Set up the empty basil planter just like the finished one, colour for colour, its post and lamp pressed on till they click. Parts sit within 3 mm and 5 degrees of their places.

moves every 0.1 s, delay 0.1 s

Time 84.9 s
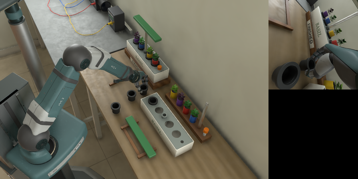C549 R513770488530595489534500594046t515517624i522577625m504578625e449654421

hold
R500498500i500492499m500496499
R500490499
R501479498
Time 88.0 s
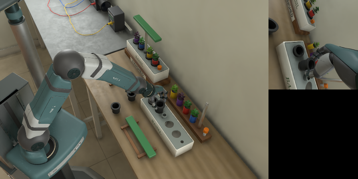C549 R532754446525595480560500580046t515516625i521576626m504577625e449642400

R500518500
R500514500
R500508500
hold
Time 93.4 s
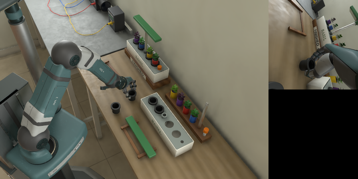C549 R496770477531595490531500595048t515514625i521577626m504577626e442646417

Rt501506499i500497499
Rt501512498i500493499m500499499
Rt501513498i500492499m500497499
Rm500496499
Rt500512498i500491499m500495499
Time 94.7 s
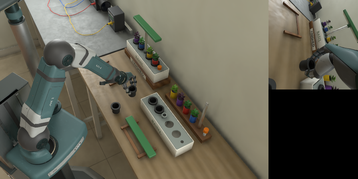C549 R497756476531595490532500595045t515517624i522576626m504578625e435638408

R529476467500509500500
R534485463500510500500
R536490461499511500500
R536490461500511500500
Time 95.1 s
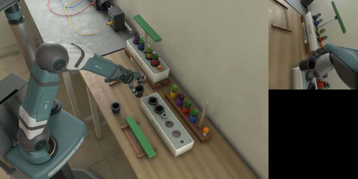C549 R511746460529595485546500589045t515517624i522576626m504578625e436635400

R536490460500511500500
R536491460500511500500
R536491460499510500500
R536490460499510500500t502512498
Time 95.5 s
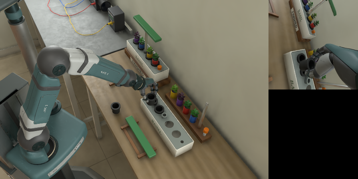C549 R526742444526595481560500580045t515517624i522576626m504578625e439635395

R535491459500510500500
R535495460500510499500
R530507466500508499500
R524518473500506500500
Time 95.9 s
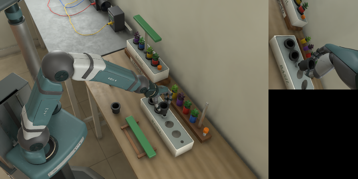C549 R538740430523595478570500572045t516517624i522576626m504577625e444637391

R514522483500504500500
R506519492
R501512497
R500506499
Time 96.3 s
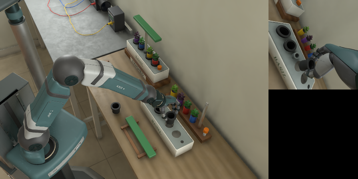C549 R543748424522595476573500568045t516517624i522576626m504577625e450640391

hold
hold
hold
hold
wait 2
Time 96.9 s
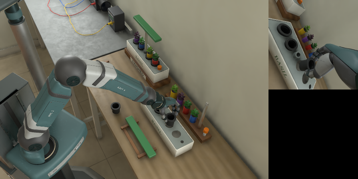C549 R543749424522595476573500568045t516517624i522576626m504577625e450640391

hold
R499503500
R499507501
R499510501
R500512500
R500516500
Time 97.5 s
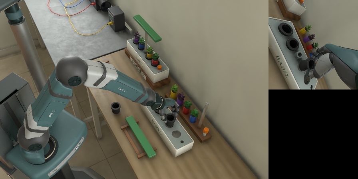C549 R543753425522595477573500568045t516517624i522576626m504577625e452642392

R499520500
R500519500t500512499i499491499
R500515500
R500507500
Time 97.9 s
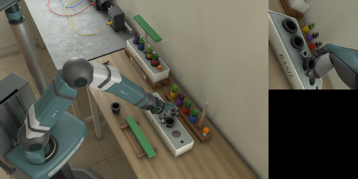C549 R543760425522595477573500568046t515516624i521576626m504577625e456645394

R499502500
hold
hold
Rt500510499i500494499m500497500
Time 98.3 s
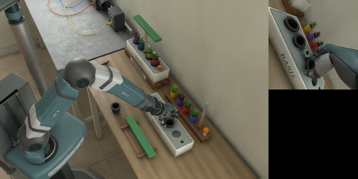C549 R543761425522595477573500568046t515516625i521576626m504577625e457645394

Rt500503500i500498500m500499500
Rt500499500i500501500m500501500
Rt500497500i500503500m500503500
Rt500495500i500505500m500505500
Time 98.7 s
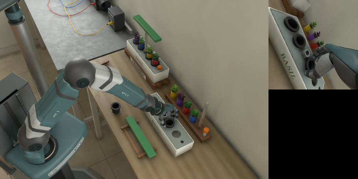C549 R543761425522595477573500568049t515514625i521577626m504578625e457645394

Rt500494500i500508500m500506500
Rt500496500i500508500m500504500
Rt500499500i500506500
Ri500501500
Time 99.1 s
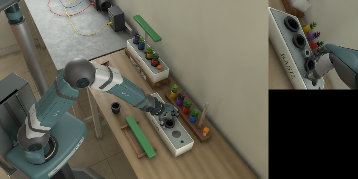C549 R543761425522595477573500569061t515509625i521586626m504584625e457645394

Ri500498500
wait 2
R500492499
R499482500
R494474502500499500500
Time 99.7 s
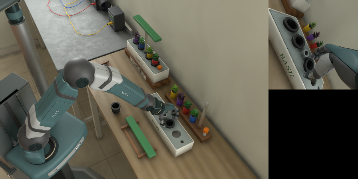C549 R543758425522595477573500569059t515510625i521584626m504584625e455644393

R486472506500498500500t500499500i500501500m500501500
R472478512500495500500
R460486519500493500500t500498500i500502500m500502500
R453495522500492500500
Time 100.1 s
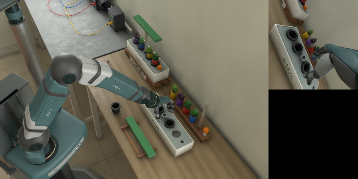C549 R532749429524595478568500573061t515509625i521585626m504585625e444637392

R450502523500491500500m500502500
R450507523500490501500
R450508523500490501500t500499500i500501500
R450509523500490501500
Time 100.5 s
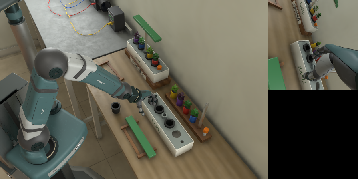C549 R509751440527594482556500583064t515508625i521586626m504586625e435633393

R450509524500489500500t500498500i500501500m500501500
R449509524500488500500
R449508524500488501500i500501500m500502500
R452508523500488501500m500501500
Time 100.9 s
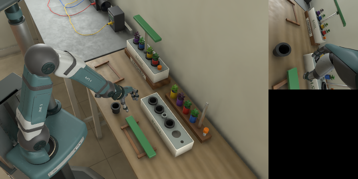C549 R491754448530594486543500590066t515506625i521587626m504587625e428631395

R456508521500489500500i500501500m500501500
R465506517500491500500
R476504512500494501500
R486502508500497501500
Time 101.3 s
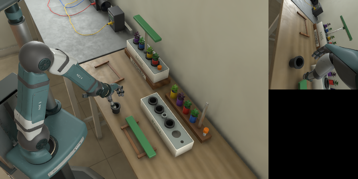C549 R477757455531594490531500595067t515506625i521588626m504588625e425631397

R492501504
R496501502501499500500
hold
R499500501500500500500
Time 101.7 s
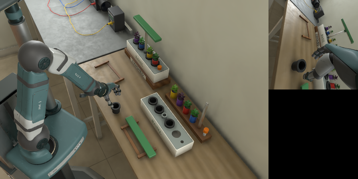C549 R475757456531595491529500596067t515506625i521588626m504588625e424631397

hold
hold
hold
R501509500t501501500m500499500
R501518500t501505500i500497500m500498500
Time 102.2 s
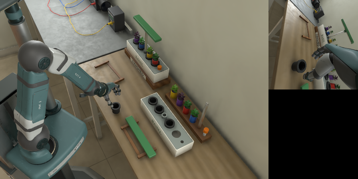C549 R475760456531595491529500596066t515506625i521588626m504588625e425631398

R501522501t500499500i500501500m500499500
R500521501t500504500i500498500m500498500
R499519500t500499500i500501500m500499500
R499516499t500504500i500497500m500498500
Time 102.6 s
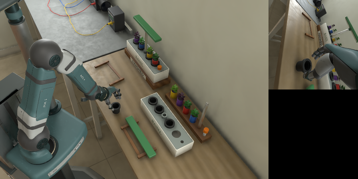C549 R475767456531595491529500596063t515509625i521587626m504586625e431636406

R500509500t500501500m500498500
R500503500t500502500i500499500
Rt500500499i500499500
Rt500503500i500499500m500499500
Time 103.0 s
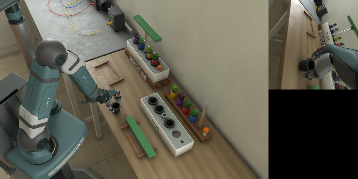C549 R475770456531595491529500596059t515511624i521584626m504584625e433637407

Rt500503500i500497500m500495500
Rt500504500i500496500
Rt500504500m500495500
Rt500504500i500496500m500495500
Rt500504500i500495500m500495500
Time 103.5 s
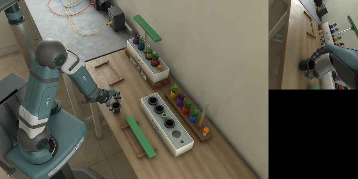C549 R475770456531595491529500596050t516515625i521580626m504579625e433637407

Rt500499500i500495500m500499500
Ri500494500m500501500
Rt500503499i500498499m500498499
Rt500509499i500497499m500496499
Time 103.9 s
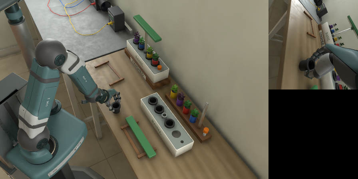C549 R475770456531595491529500596049t515513625i521576626m504578625e433637407

Rt501514498i500495499m500495499
Ri500493499
Rt500513498i500492499m500495499
hold
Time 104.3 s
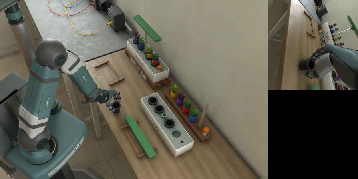C549 R475770456531595491529500596046t516516624i521576625m504577625e433637407

hold
R501490499
R504479497500501500500
R514471491500504500500
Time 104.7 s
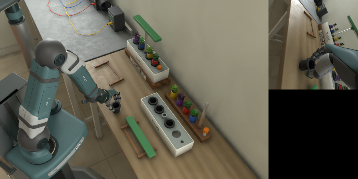C549 R476767456531595491530500596046t515516624i521576625m504577625e430635404

R525468485500508500500
R536471479500511500500
R543477475500512500500
R547482472499513500500
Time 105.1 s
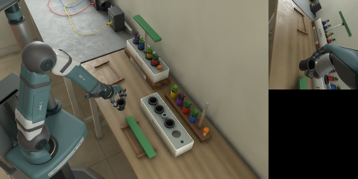C549 R487755449530595487541500591046t515516624i521576625m504577625e427631394

R549485471499513500500
R549487470500512499500
R549488470500512499500
R549488469500512500500
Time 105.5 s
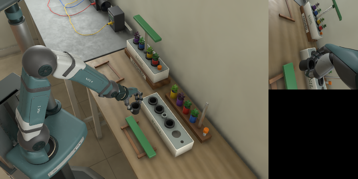C549 R509748436526595481559500581046t515516624i521576625m504577625e431631390

R549488469500511500500
R550488469500511499500
R549489469500510499500
R549491470500509499500t501512499i499492499m501494499
